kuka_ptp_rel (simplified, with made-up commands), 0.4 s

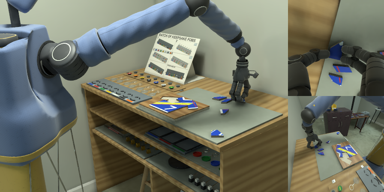R joints -46 125 8 76 -54 34 -60, 703 -828 887, -4 1 -100, -96 29 4, 28, tips 0 -27 159, 15 23 160, -15 23 160. Torso joints 630. Base. Camera -1140 -1144 1579, 85 40 -33, 41 -91 -7

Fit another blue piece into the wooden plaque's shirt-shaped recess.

PTP_REL {A1 5.67, A2 0.08, A3 -1.16, A4 5.71, A5 -2.04, A6 -1.83, A7 -4.99}
GRIP(12.9)
SET_torso({t1 -0.9})
